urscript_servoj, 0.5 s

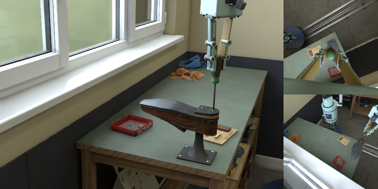R joints -47 37 91 -1 52 98, 594 599 1142, 0 -1 -100, 77 64 0, 31. Torso joints 213. Base. Camera 691 1876 1429, 12 -94 -31, -99 -13 2
servoj([-0.8198, 0.6432, 1.5883, -0.0132, 0.9163, 1.7059])
rq_move(210)
set_torso([0.213])
set_base([0.000, 0.000, 0.0000])

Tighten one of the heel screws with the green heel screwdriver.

servoj([-0.8181, 0.6411, 1.5976, -0.0048, 0.9092, 2.5084])
rq_move(255)
